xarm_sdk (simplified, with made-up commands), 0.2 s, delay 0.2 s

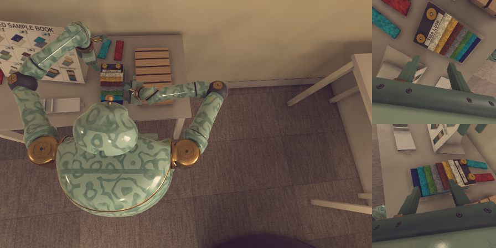R 404 55 130, 33 75 -58, 91 -8 41, 60. L 525 186 182, 0 -1 -100, -96 -29 0, 60. Base. Camera -27 -168 1102, 26 -10 -96, 0 -100 10
right.set_servo_cartesian([403.9, 54.8, 130.2, 144.7, -45.1, 111.4])
right.set_gripper_position(464)
left.set_servo_cartesian([524.8, 185.7, 182.2, -180.0, -0.6, -72.9])
left.set_gripper_position(462)
base.move(0.0, 0.0, 0.0)

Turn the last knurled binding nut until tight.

finish()
